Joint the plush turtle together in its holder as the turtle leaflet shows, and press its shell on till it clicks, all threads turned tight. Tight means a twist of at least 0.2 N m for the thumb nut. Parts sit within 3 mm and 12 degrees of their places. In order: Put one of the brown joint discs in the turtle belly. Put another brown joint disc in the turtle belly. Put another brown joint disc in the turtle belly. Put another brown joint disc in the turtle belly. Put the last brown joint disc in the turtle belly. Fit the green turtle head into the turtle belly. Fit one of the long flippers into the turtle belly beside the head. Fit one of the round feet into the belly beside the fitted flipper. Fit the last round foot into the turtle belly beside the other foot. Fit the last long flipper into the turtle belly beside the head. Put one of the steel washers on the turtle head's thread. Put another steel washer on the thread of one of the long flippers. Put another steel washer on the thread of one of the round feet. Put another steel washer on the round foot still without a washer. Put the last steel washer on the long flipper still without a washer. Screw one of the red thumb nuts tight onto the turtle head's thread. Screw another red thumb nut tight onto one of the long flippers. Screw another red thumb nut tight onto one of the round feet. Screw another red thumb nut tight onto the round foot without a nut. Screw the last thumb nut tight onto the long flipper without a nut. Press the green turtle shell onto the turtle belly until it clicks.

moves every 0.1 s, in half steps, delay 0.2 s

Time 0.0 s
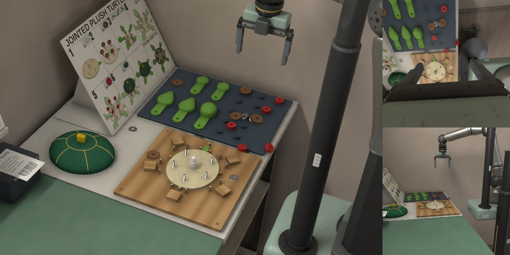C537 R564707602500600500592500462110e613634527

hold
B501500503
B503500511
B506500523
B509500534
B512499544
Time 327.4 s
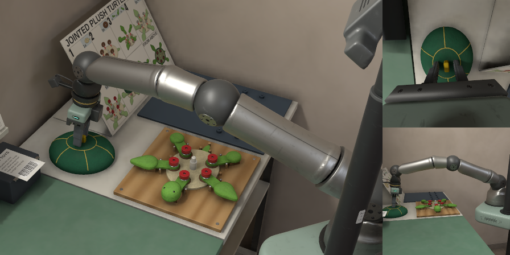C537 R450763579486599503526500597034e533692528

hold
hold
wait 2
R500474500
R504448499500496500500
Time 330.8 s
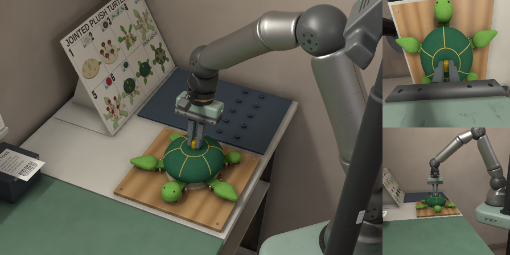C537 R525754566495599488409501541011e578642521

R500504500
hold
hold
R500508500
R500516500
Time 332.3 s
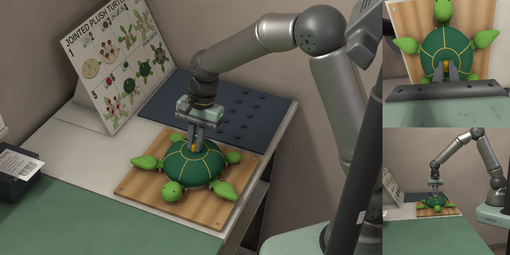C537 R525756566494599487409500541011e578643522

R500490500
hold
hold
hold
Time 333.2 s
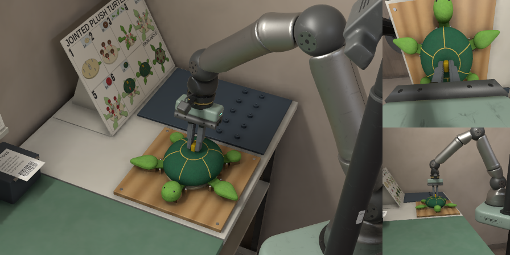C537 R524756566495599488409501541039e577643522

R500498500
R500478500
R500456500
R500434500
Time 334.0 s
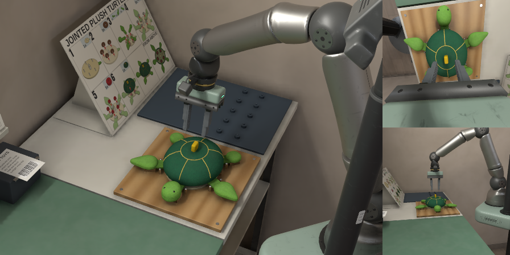C537 R525737567495599488409501541040e585638517

R500448500
R500472500
hold
hold
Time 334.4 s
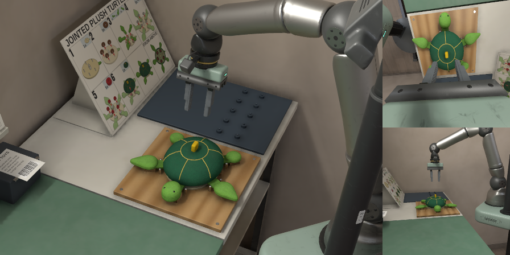C537 R525726566495599488409501541040e589637515

hold
hold
hold
hold
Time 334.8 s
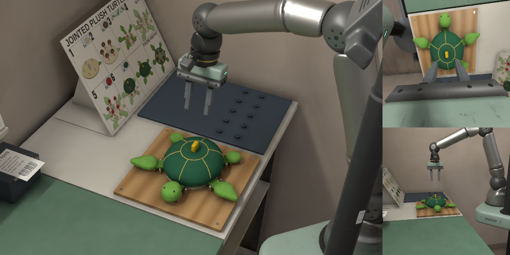C537 R525726567495599488409501541040e589637515

hold
hold
hold
hold
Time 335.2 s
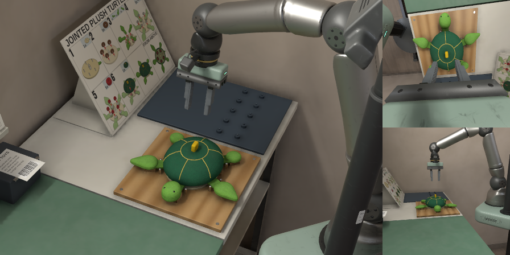C537 R525726567495599488409501541040e589637515

done
